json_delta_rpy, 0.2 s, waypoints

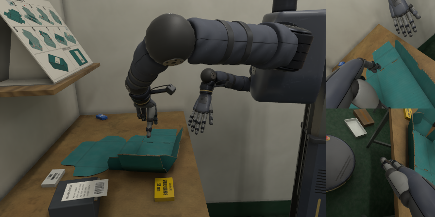R 310 -188 43, -6 -25 -97, 21 94 -26, 30, tips 56 104 74, 27 144 97, 4 154 102, -18 145 97, -40 123 85. L 476 124 134, 1 -2 -100, -17 99 -2, 96, tips 15 12 123, 24 -105 124, 6 -105 126, -10 -40 70, -21 -39 65. Base. Camera 174 928 487, 29 -91 -31, -96 -29 -4

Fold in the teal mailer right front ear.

{"right": {"rotation": {"roll": 0.1, "pitch": 0.0, "yaw": 0.1}, "index": {"index_x": 0.1, "index_y": 0.0, "index_z": 0.1}, "middle": {"middle_x": 0.0, "middle_y": -0.8, "middle_z": 0.6}, "ring": {"ring_x": -0.1, "ring_y": 0.1, "ring_z": -0.1}, "little": {"little_x": 0.1, "little_y": -0.2, "little_z": 0.3}}, "left": {"thumb": {"thumb_x": 0.1, "thumb_y": -0.3, "thumb_z": -0.4}, "index": {"index_x": 0.2, "index_y": 0.3, "index_z": 0.1}, "middle": {"middle_x": 0.2, "middle_y": -1.4, "middle_z": -0.4}, "ring": {"ring_x": 0.0, "ring_y": -1.0, "ring_z": -4.0}, "little": {"little_x": 0.4, "little_y": 0.9, "little_z": -2.3}}}
